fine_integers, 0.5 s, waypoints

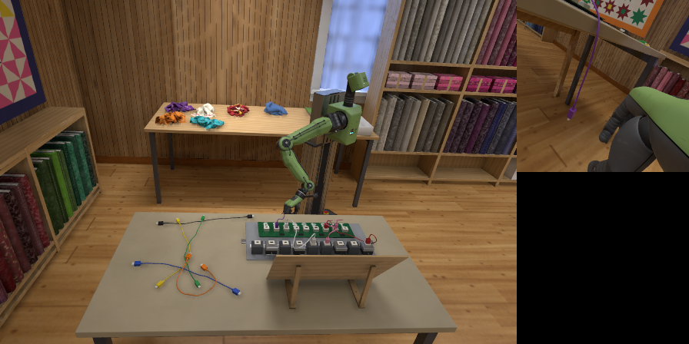R 204 -599 701, 17 -27 -95, -17 -95 25, 15, tips 15 25 124, 15 68 125, 7 43 74, -10 41 66. Base. Camera 1189 -1740 1801, -66 58 -47, 64 77 6
20399,-59879,70124,28548,-2089,2756,1519,1470,2533,12423,1533,6771,12495,657,4333,7403,-976,4052,6586,0,0,0

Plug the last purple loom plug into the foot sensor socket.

20059,-61006,70696,27992,-2678,3320,1522,1490,2490,12424,1438,6830,12491,652,4330,7409,-977,4054,6539,0,0,1
